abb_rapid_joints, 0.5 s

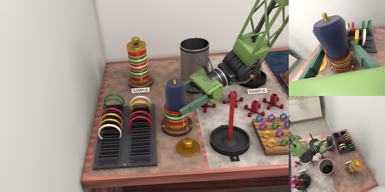R joints 18 51 105 93 71 25, 925 -43 941, 46 85 -28, 88 -48 0, 80. Torso joints 630. Base. Camera 464 584 1515, 56 -60 -57, -77 -63 -10
MoveAbsJ [18.1,51.0,105.1,92.7,71.3,25.1], vmax, fine, tool0;
g_MoveTo 79.5;
Set_torso [630.2];
Set_base [0.0,0.0,0.0];

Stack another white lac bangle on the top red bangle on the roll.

MoveAbsJ [17.9,47.5,103.9,88.3,68.8,28.5], vmax, fine, tool0;
Set_base [0.1,0.1,0.0];
